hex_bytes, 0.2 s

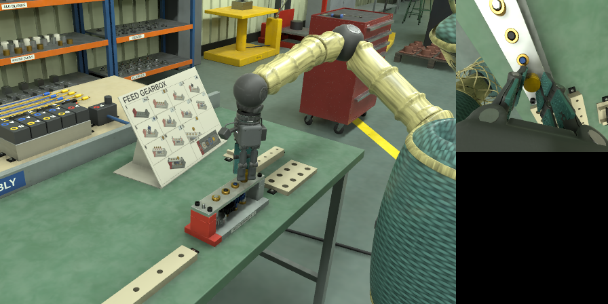R 71 582 1091, -1 100 1, -24 -1 97, 28. Base. Camera 1527, 2 44 90, 100 -4 0

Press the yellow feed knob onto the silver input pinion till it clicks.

800802787800800800FED800800800
